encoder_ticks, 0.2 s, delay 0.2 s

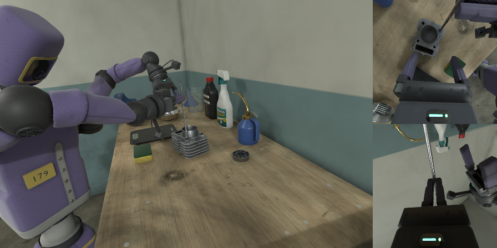R joints 124 -21 -109 81 -30 -24 -26, 297 336 220, 18 98 0, -98 18 0, 5. L joints 68 133 -44 114 129 -74 -24, 226 384 190, 49 -13 -86, -26 -97 0, 68. Torso joints 297. Camera 634 -180 345, -50 80 -33, 86 50 -10
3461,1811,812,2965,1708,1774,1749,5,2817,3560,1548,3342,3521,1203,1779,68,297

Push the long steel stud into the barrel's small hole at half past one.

3446,1808,806,2964,1699,1767,1745,0,2817,3560,1548,3342,3521,1203,1779,68,298
